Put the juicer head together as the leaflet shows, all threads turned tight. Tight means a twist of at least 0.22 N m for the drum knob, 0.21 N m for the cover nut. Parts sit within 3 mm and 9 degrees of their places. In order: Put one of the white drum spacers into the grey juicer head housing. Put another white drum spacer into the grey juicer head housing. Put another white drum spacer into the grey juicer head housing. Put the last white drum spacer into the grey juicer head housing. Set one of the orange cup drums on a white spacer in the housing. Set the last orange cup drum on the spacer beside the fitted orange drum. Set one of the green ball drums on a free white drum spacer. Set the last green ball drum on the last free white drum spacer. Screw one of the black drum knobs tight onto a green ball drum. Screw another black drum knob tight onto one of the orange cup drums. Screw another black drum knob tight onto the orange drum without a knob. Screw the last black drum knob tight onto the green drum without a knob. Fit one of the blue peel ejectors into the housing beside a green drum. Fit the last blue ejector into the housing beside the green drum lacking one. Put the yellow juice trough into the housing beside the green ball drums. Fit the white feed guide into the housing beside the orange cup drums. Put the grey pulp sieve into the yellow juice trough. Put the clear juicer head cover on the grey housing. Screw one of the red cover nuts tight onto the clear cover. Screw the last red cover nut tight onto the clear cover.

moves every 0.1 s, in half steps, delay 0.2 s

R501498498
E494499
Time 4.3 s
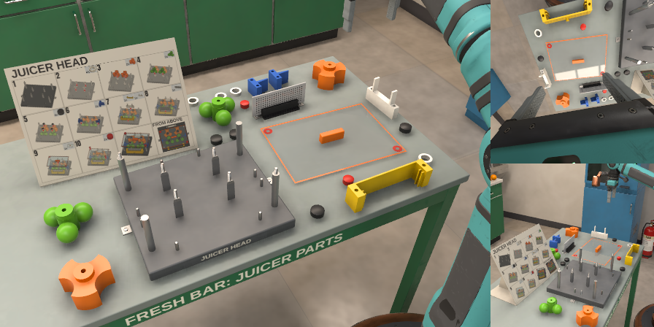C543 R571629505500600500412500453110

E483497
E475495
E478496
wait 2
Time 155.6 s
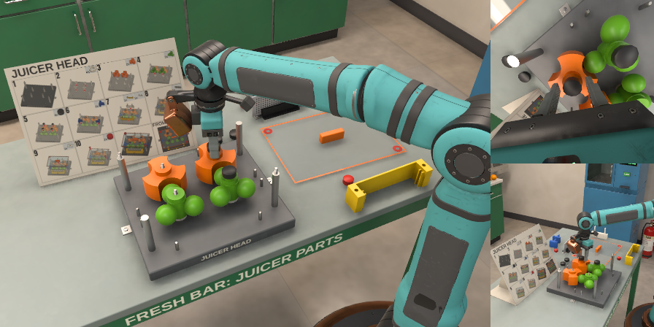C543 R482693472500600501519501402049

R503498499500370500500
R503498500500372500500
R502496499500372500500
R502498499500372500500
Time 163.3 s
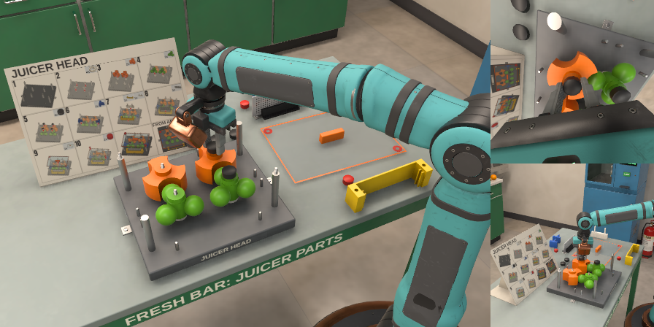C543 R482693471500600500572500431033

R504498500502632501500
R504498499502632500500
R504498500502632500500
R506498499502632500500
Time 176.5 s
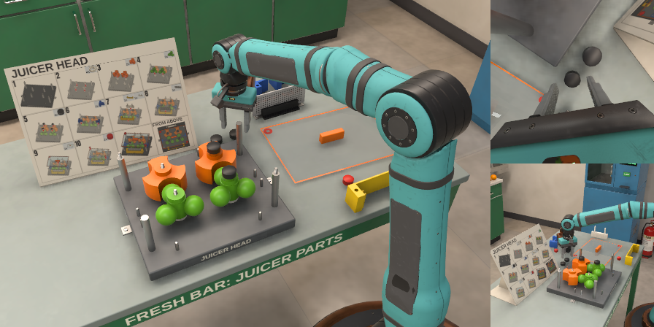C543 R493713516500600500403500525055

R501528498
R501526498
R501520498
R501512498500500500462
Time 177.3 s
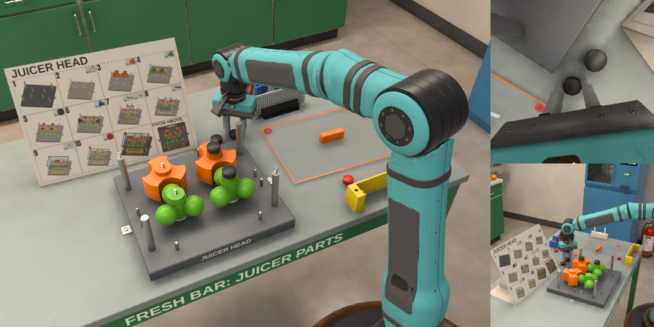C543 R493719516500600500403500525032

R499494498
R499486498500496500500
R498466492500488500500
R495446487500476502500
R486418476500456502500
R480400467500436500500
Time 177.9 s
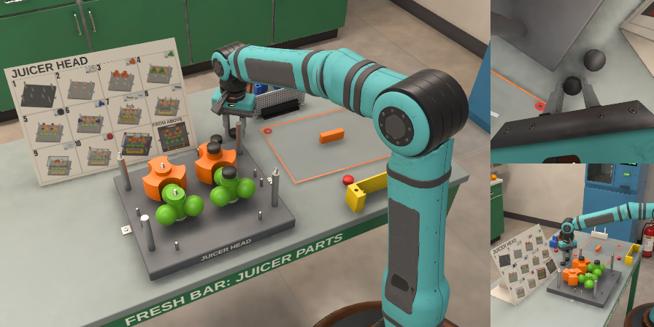C543 R493717515500600500403500522032

R473392459500416500500
R470400452500404500500
R467418449500398500500
R468438448500396500500
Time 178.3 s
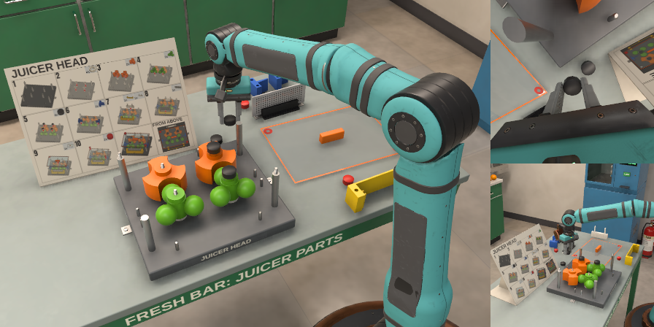C543 R489701510500600500401500486032

R465460449500396500500
R468476449498396499500
R466484449500396500500
R469486449498394501500
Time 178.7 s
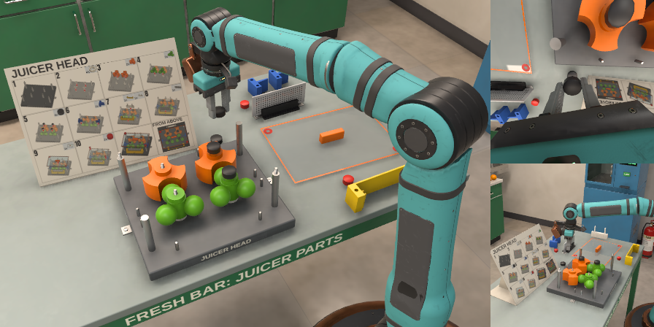C543 R483689501500600501430501429032

R468486447498394501500
R469488449498396501500
R466492449500396500500
R467494450500396500500
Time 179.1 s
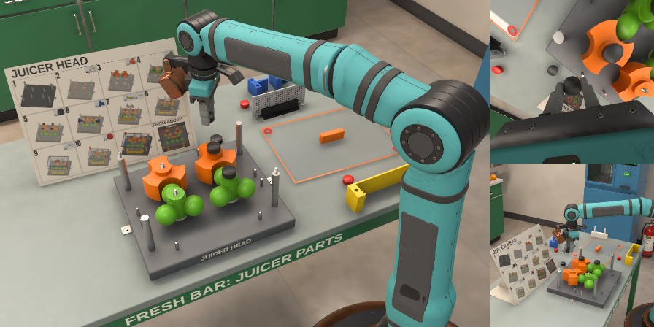C543 R477686492500600500489500401032

R467496447500394500500
R467498448498394499500
R468500449498396499500
R467502450500396500500
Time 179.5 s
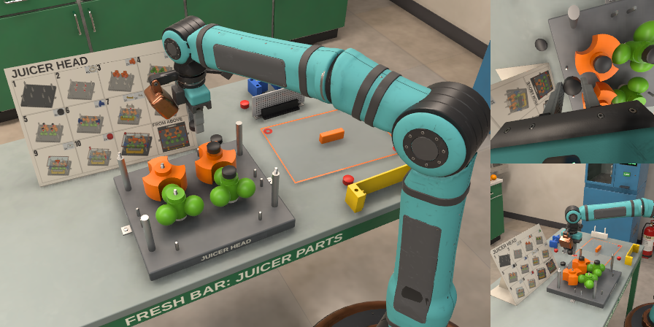C543 R470686483500600501553500415032

R467504450498396501500
R468504447498394501500
R466506448498394501500
R468508449500396500500
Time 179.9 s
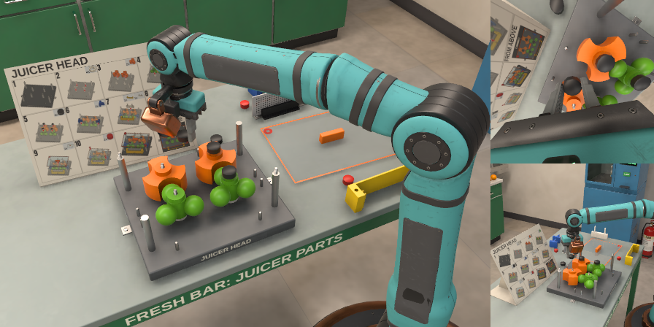C543 R464686473500600501594500466032

R469508450500398500500
R471506453500404500500
R475504460500420500500
R481502468500438500500
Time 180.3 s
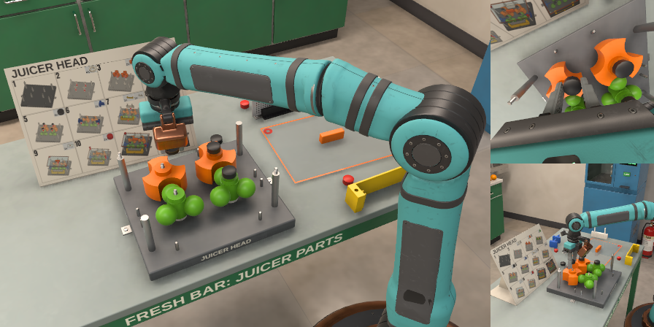C543 R457688464500600500595500531032

R490500479500460500500
R496498489499478502500
hold
hold
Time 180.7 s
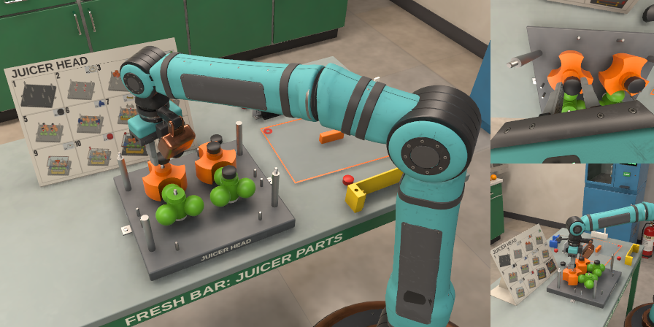C543 R453689458500600500573499568032

R501496499500498500500
hold
hold
hold
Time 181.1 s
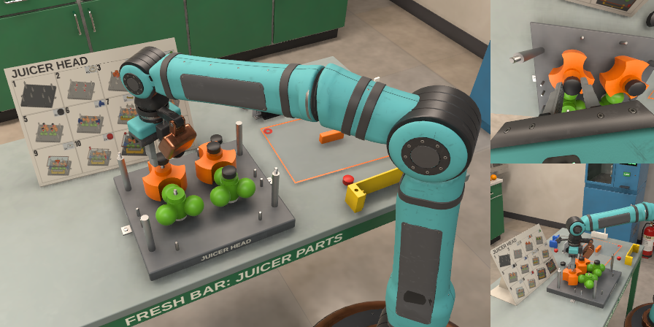C543 R453689458500600500571500571032

R503500500
R503502500
R503504500
R503504500
R503506500
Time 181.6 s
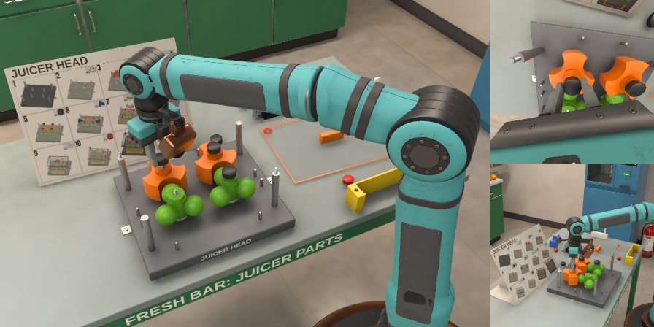C543 R453690458500600500570500571032

R503508500
R501508499
R501506499501508499504
R503502500501546499500
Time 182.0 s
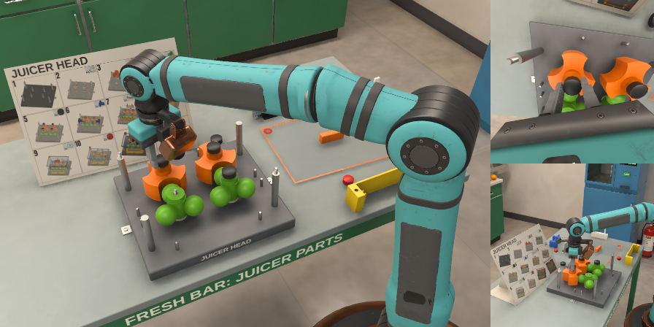C543 R453691458500600500570500571032

R504500501501588501500
R504500501502618501500
R504500500500628500500
R506500500500630500500
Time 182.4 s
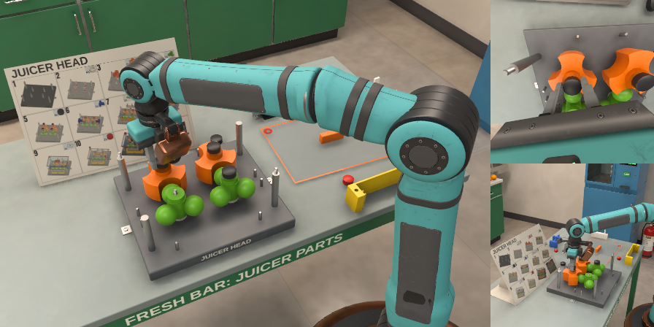C543 R453692458500600500585500552033

R506500501500632500500
R506500500500632500500
R506500500500630500500
R506500499501630502500
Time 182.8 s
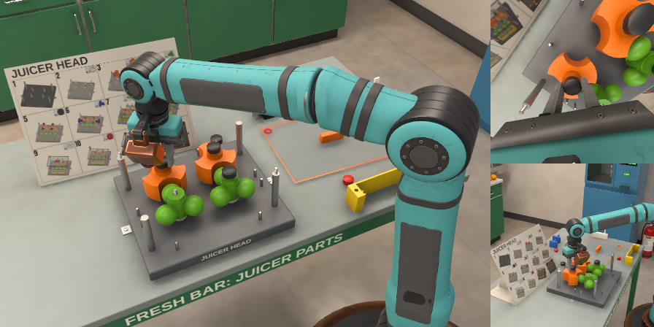C543 R453692458500600500597500474033

R507500499501630502500
R507500498500630500500
R507500499500630500500
R507500498500630500500
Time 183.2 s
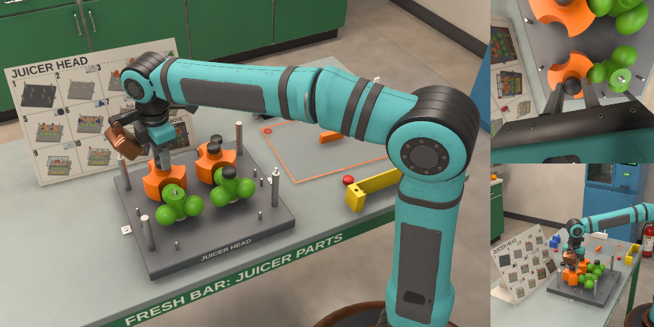C543 R453692458500600500547500412033

R506500499500632500500
R506500497500632500500
R506500498500630500500
R505500497500630500500
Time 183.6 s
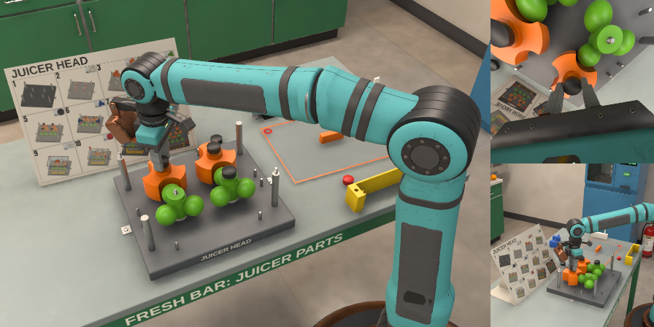C543 R453692457499600500468500405033

R506500497499630499500
R505500496498632499500
R505500498500630500500
R505500497500630500500
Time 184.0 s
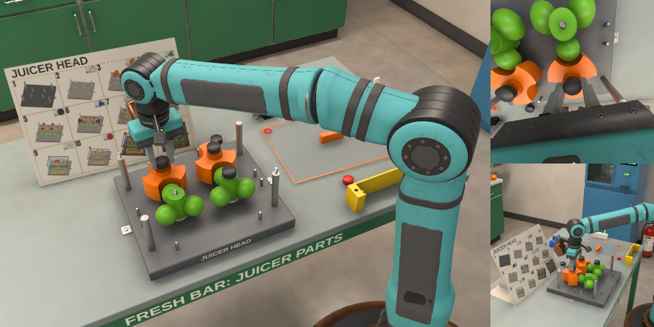C543 R453692457500600501409500459033

R504500498500630500500
R504500497500630500500
R504500498500630500500
R503500498500630500500
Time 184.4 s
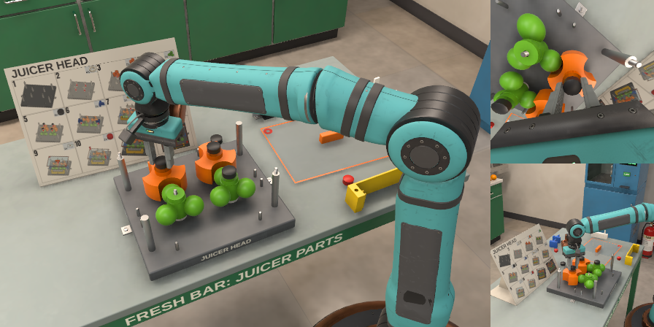C543 R453692457500600501408500538033

R504500499499632501500
R503500499499630502500
R504500500500598500500
R504500499500554500500
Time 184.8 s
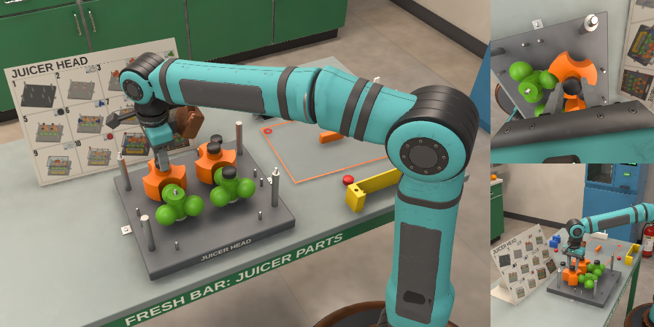C543 R453692457500600500465500594033

hold
hold
hold
R504498498500456500516
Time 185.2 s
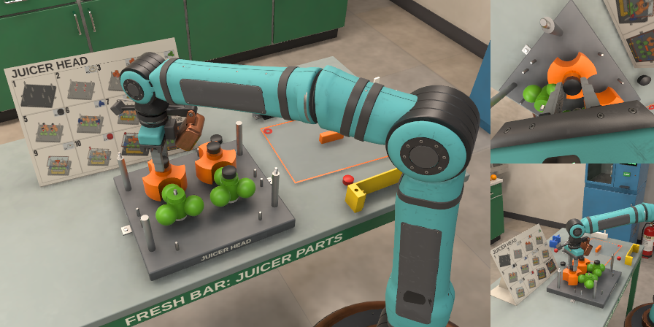C543 R453692458500600500508500600033

R506498500500410500500
R506498500500378498500
R504496499500372498500
R503496499500370500500
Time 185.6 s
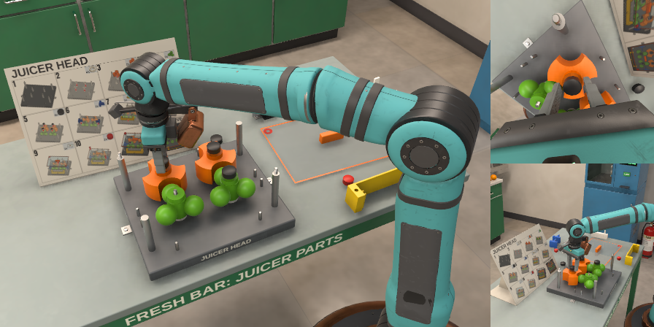C543 R453692457500600500484500599049

R503496499500370500500
R503498500500372500500
R502498499500372500500
R502498499500372500500
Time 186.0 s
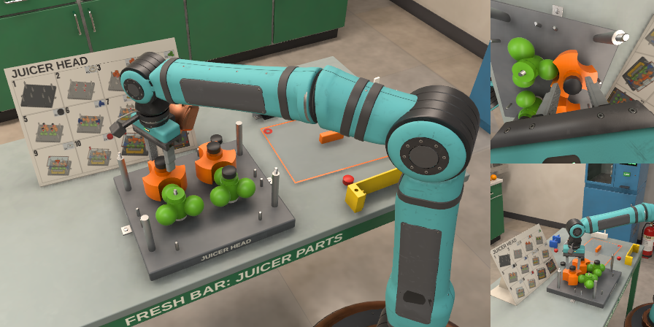C543 R453692458500600500417500556049

R504496499500370502500
R504496498500372502500
R502496498500372500500
R503498499500372500500
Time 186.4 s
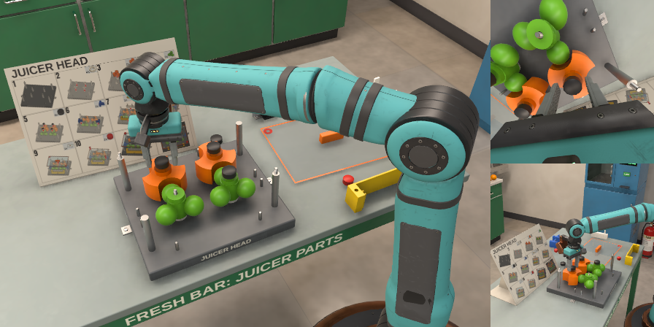C543 R453692458501600500402501478049

R503498500500370500500
R503498500500372500500
R502496499500372500500
R502498499500372500500
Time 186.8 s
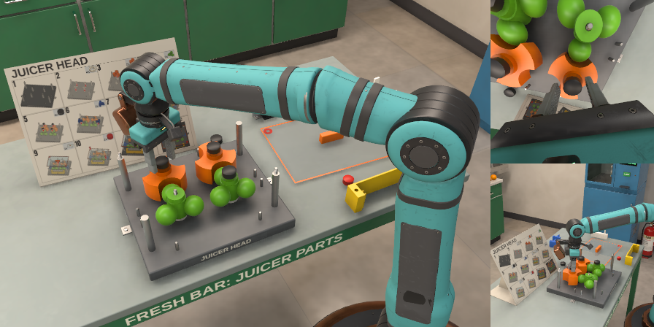C543 R453692457500600500449500414049

R504496499500370500500
R504496498500372500500
R502496499500372500500
R501498498500372500500
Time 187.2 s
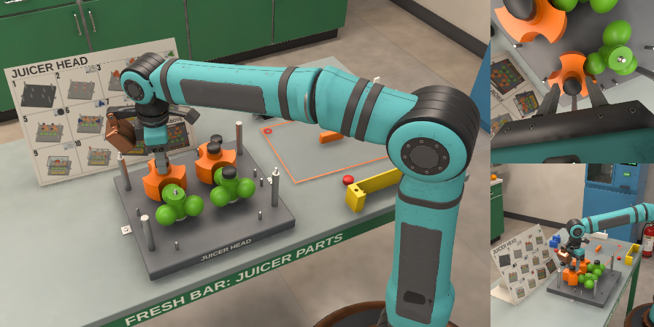C543 R453692458500600501527501404049

R503498500500372500500
R503498500499372498500
R503498501499372498500
R502498499499370498500
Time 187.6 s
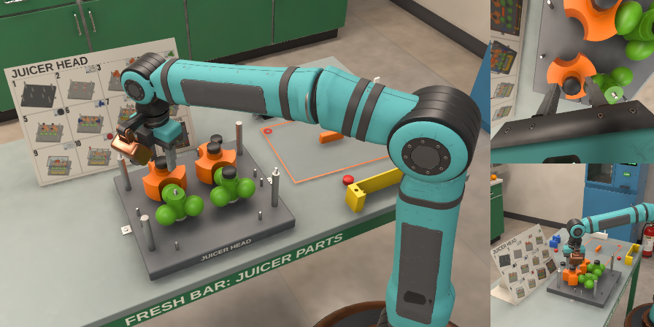C543 R453692457500600501589501454049

R502496498500372500478
R502496498500428500500
R503496499500516500500
R504498500500588500500
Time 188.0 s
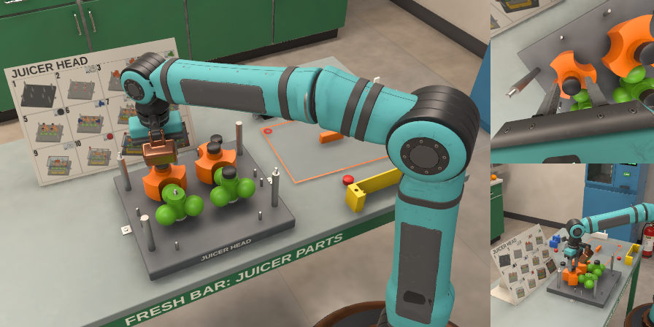C543 R453692457500600500594500533038

R504498500500622500500
R504498499500630500500
R504498500500632500500
R504498499500632500500
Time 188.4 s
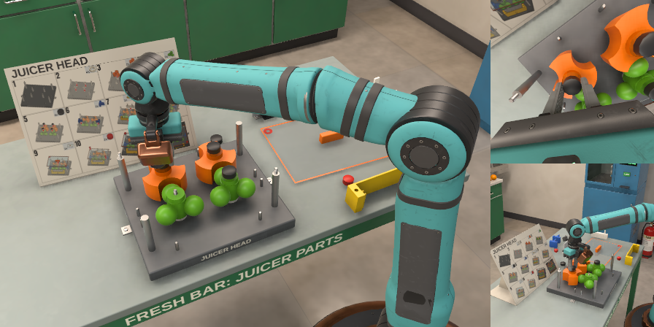C543 R453692457500600500600500503033

R504498500500632500500
R504498499500632500500
R506498500500630500500
R506498499500630500500
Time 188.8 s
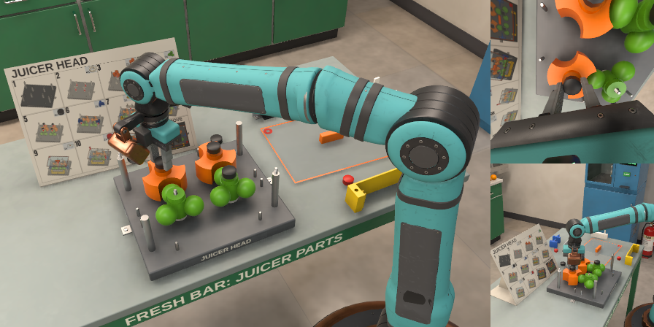C543 R453692457500600500571500429033

R504498500500630500500
R506498499500632500500
R506498500500632500500
R506498499500632500500
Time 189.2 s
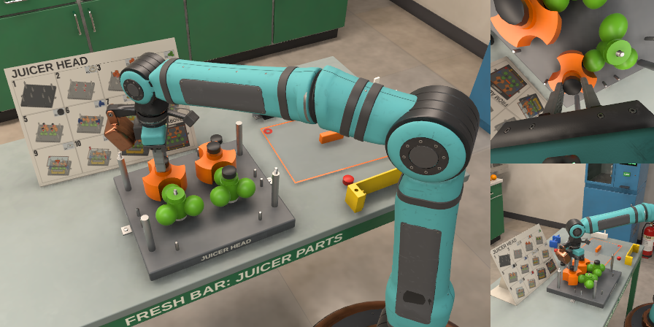C543 R453692457500600500497500400033

R506498499500632500500
R506498498500632500500
R504498498500630500500
R505498499500630500500
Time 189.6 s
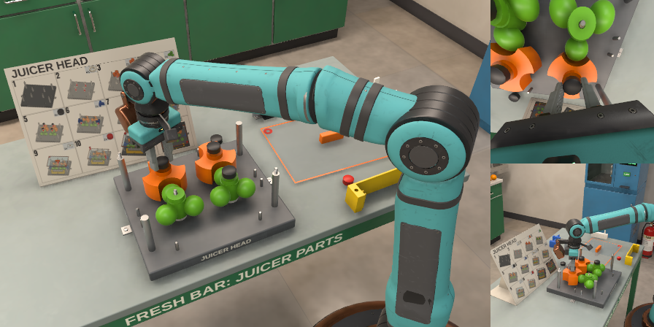C543 R453692458500600500425500434033

R505498497500630500500
R504498498500632500500
R504498498500632500500
R504498499501632502500
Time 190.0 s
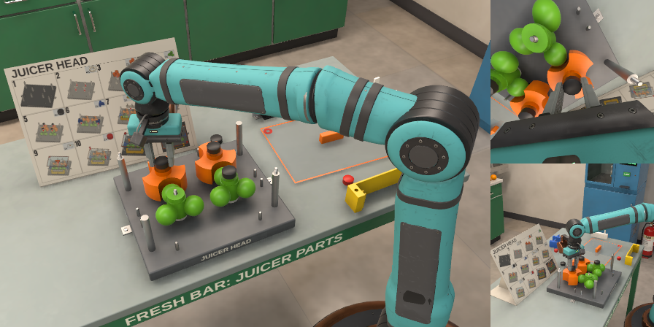C543 R453692458500600500400500509033

R504498498501632502500
R504498499500630500500
R504498498500630500500
R504498500500618500500
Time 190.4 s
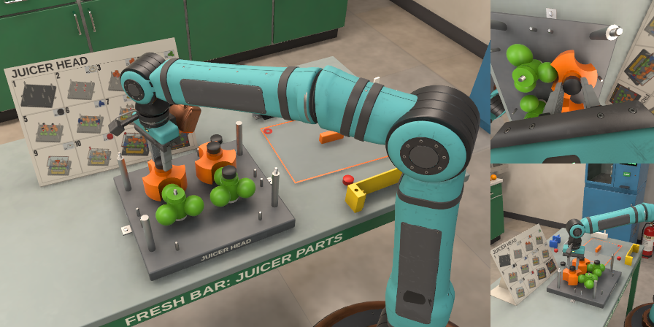C543 R453693458500600500438500579033

R504498499500576500500
R504498498500534500500
hold
hold
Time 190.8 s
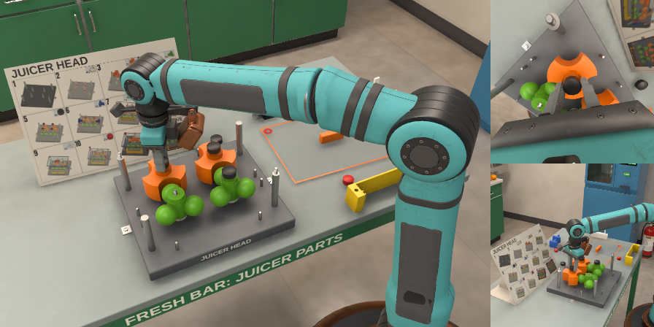C543 R453693457500600500504500600033

R502498500
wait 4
R504498500500456500516
R504498500500410500500
R504496498500378500500
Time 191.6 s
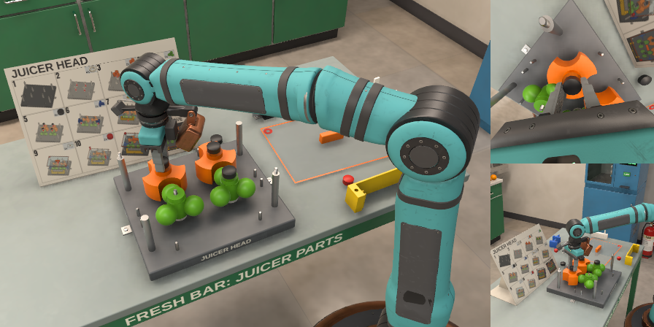C543 R453693457500600500508500600033

R502496498500374500500
R503496499502372501500
R503498499502372501500
R504496499500370500500
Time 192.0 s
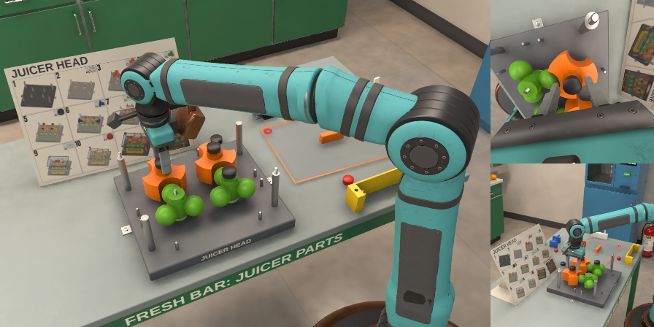C543 R453693457500600500446500584049

R502496499500372500500
R502498499500372500500
R502498500500372500500
R504498498500370500500
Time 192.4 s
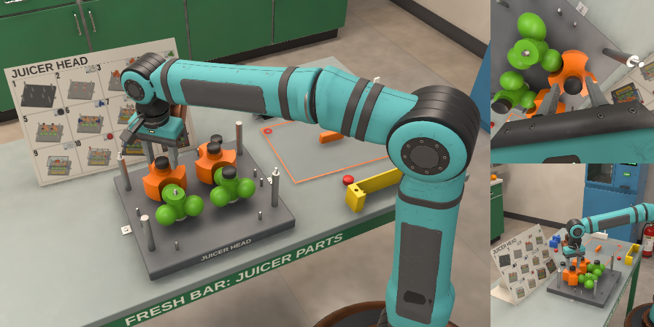C543 R453692457500600500402500519049

R502496498500372500500
R503496499500372500500
R503496500500372500500
R503498500500370500500
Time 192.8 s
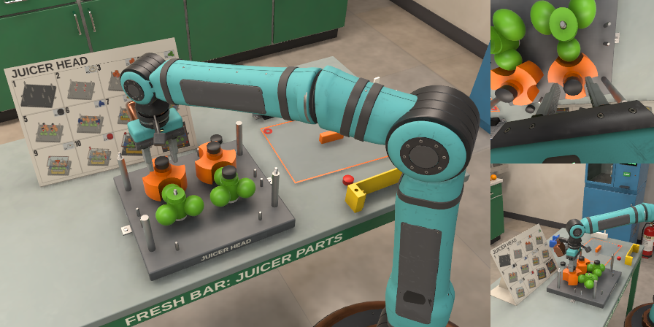C543 R453693457500600500419500441049

R503498501500372500500
R502498499500372500500
R502496500500372500500
R502496498500370500500
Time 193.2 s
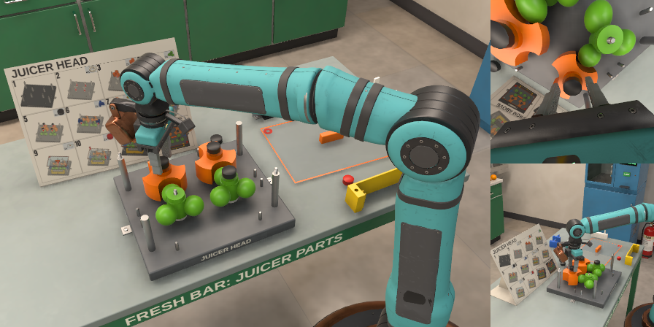C543 R453693458500600501487501401049

R502496499500372500500
R503498499498372499500
R503498500498372499500
R503498500500372500500
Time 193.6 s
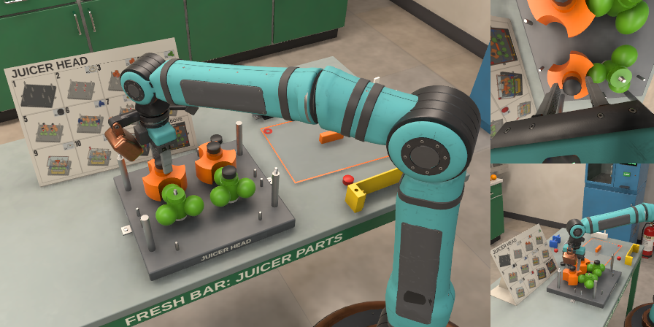C543 R453692457500600501563501422049

R504496498500372500500
R504496499500372500500
R502498500500372498478
R502498500500428500500
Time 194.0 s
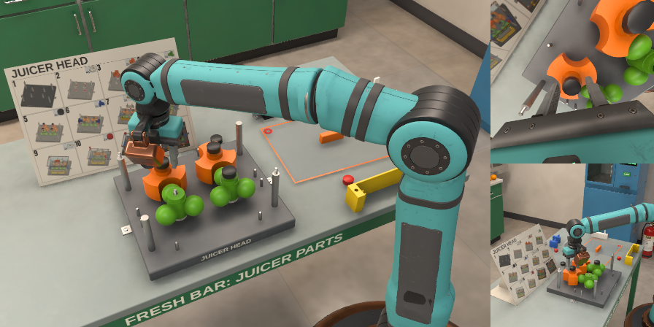C543 R453693457500600500600500492049

R503498499500514500500
R504498500500588500500
R504498500500622500500
R504498499500630500500
